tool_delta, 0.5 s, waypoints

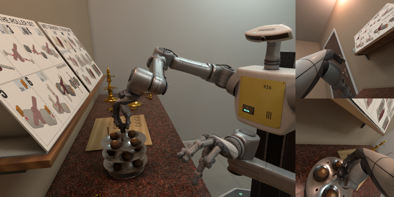R -122 343 825, 0 100 -1, -69 0 72, 35, tips 14 25 134, 26 78 136, 7 76 135, -10 45 61. L 90 321 464, -77 46 -45, 27 87 42, 104, tips 9 10 133, 25 -111 135, 7 -113 136, -11 -44 71. Base. Camera 558, -1 27 96, 100 5 0

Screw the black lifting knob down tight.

R501501499499500432504t500499500i500501500m500501500r500499508 L500500500500500500500t500500500i501498499m500501500r500500500 B500500500
